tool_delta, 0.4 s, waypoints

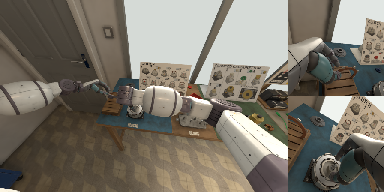R -65 544 435, 1 100 1, 33 -1 94, 25, tips 21 26 153, 22 90 155, 8 54 93. L -291 518 552, 71 70 -2, -7 4 -100, 12, tips 22 -42 153, 30 -74 155, 5 -75 155. Base. Head 6 46. Camera 646, 0 72 70, 100 0 0

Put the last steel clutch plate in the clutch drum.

R500500499500500421499t500500500i501498501m500500499 L501500500500500500501t500501500i500499499m500500500 B500500500 E499500
